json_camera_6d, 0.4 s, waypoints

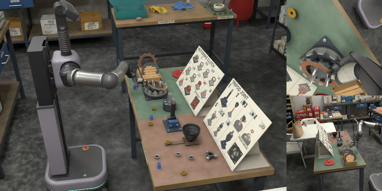R 28 -78 2139, 95 10 28, -25 79 56, 0, tips 12 31 104, 19 42 105, 6 43 105, -8 36 46. Base. Camera 1123, -2 -86 -52
{"arm": {"position": [0.028, -0.078, 2.139], "rotation": [0.166, 0.608, -0.777, -0.248, 0.788, 0.563], "gripper": 0.000, "thumb": [0.012, 0.031, 0.104], "index": [0.019, 0.042, 0.105], "middle": [0.006, 0.043, 0.105], "ring": [-0.008, 0.036, 0.046]}, "base": [0.000, 0.000, 0.000]}

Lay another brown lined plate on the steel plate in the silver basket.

{"arm": {"position": [0.018, -0.073, 2.140], "rotation": [0.167, 0.607, -0.777, -0.248, 0.788, 0.563], "gripper": 0.000, "thumb": [0.013, 0.030, 0.105], "index": [0.019, 0.043, 0.105], "middle": [0.006, 0.043, 0.105], "ring": [-0.008, 0.036, 0.046]}, "base": [0.000, 0.000, 0.000]}
